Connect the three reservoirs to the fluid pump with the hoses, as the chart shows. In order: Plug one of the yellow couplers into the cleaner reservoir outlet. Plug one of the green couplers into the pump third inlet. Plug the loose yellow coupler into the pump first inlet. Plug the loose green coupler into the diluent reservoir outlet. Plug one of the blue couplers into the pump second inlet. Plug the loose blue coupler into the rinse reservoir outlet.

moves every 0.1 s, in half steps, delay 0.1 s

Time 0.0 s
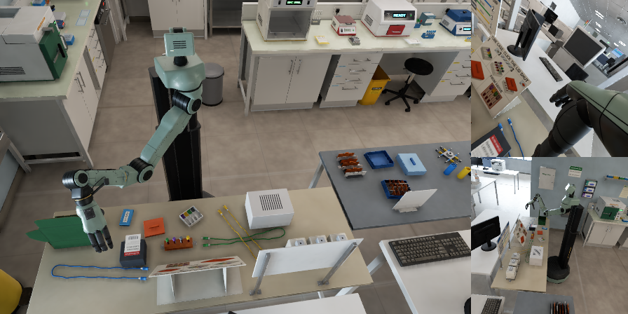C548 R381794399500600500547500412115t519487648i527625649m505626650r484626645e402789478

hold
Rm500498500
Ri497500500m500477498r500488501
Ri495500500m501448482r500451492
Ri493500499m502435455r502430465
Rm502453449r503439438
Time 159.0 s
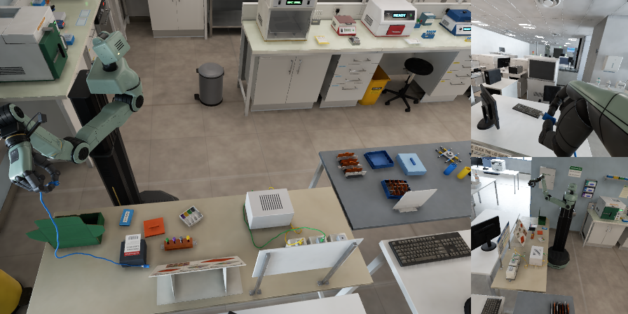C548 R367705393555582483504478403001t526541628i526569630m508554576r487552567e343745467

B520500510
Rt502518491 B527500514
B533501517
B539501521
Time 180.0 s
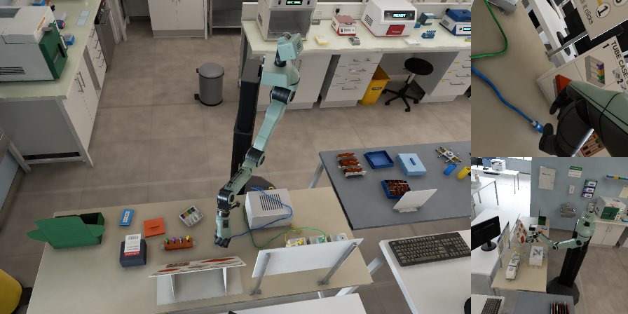C548 R500882435465593489530500405011t522535629i523578630m508553589r487548580e548832544

R489516502
R476534502500502500500
R480542500499502502500
R490540500i500498500
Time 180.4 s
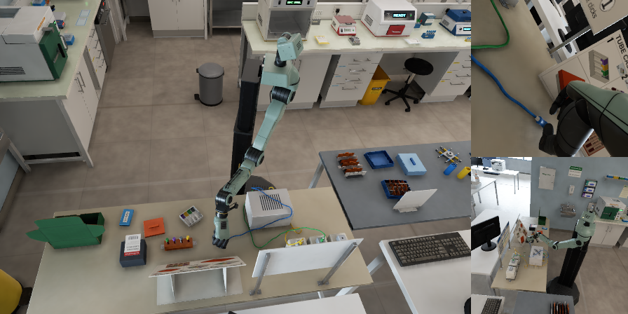C548 R497887436464593490529500404011t522535629i523578630m508553589r487548580e547831544

R497532500t501503500i501495500
R500522500
R502512501t500504500i500495500
Ri500496501
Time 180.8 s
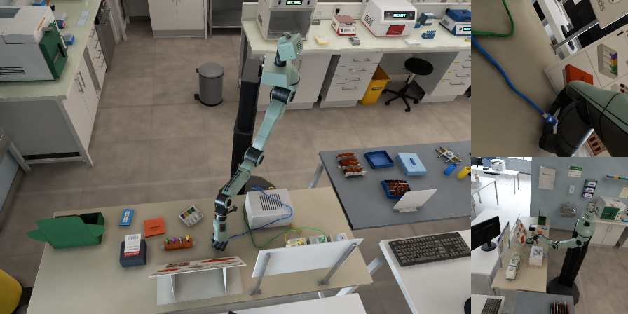C548 R496893435464593489529500404007t522537629i524574630m508553589r487548580e546830543

Ri500496501
R500508503t500502500i500496501
Rt500498499i500499500
Rt501501498i501498499m500500498r500500498
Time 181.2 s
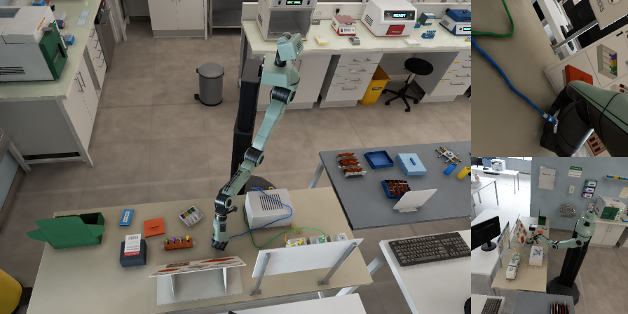C548 R496893435464592489529499404004t522539629i524571631m508553589r487548580e546830543

Rt501503497i501496498m500500496r500500496
Rt501504498
Rt500505499i500495499m500500496r500500496
Rt500504499m500500496r500500497
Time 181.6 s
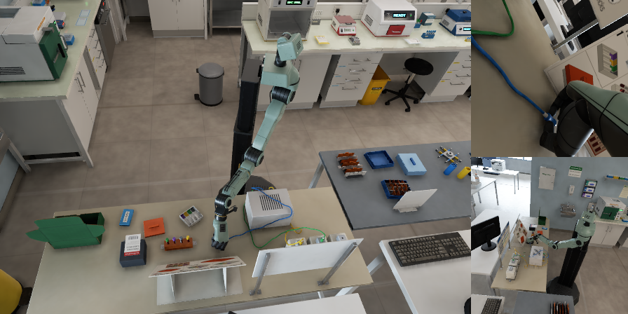C548 R496893435464593489529500404003t523540627i525570629m508553586r487548576e546830543

R499504504t500506498i501493498m500500496r500500497
R500486503t501512495i502488494m500500496r500501497
R502460504501502498500t502517492i503484491m500500496r500501497
R515428506501508491500r500501497
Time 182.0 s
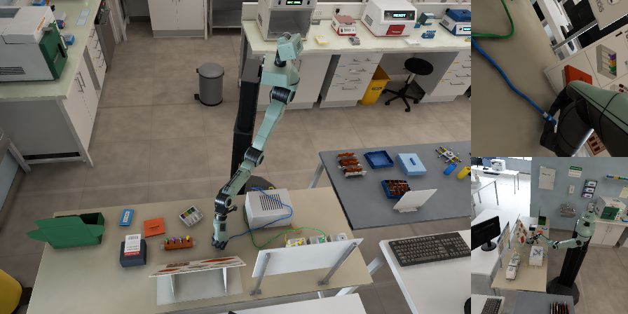C548 R496891436464593489529500404002t522541628i524570630m508553581r487549572e547831544

R533412512503514485500i502484491m500500497r500501497
R545410516504520478500t502516493i498482489m500501497
R552412520504524474500t504515493r500501498
R556416521503524472500r500502499
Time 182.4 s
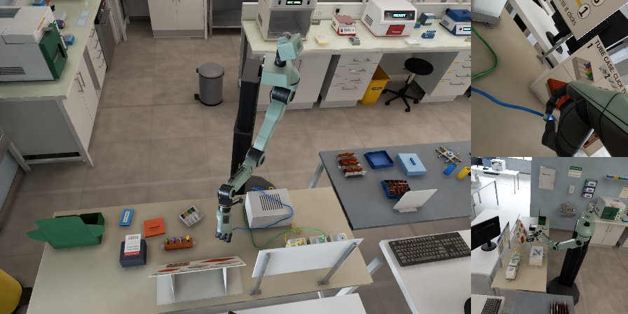C548 R504872439475597494517498401000t520543627i529569631m508553576r487550569e549833545

R558420522501524471500i500482488
R561422524501526471500
R566422525501526471500
R570426526501524471500
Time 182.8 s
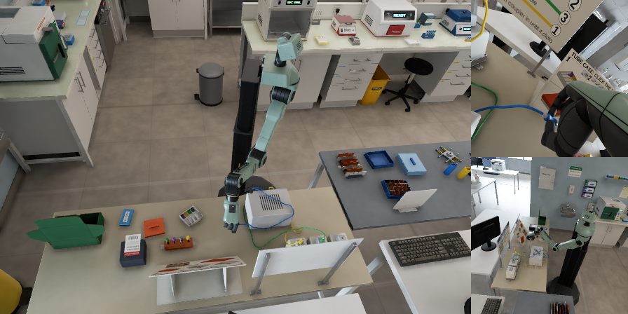C548 R518855444495600496497496400001t521542627i524569631m508554576r487552568e552835546

R575430527501524471500
R577434526500524473500
R581436529502522474500
R583440528502522474500
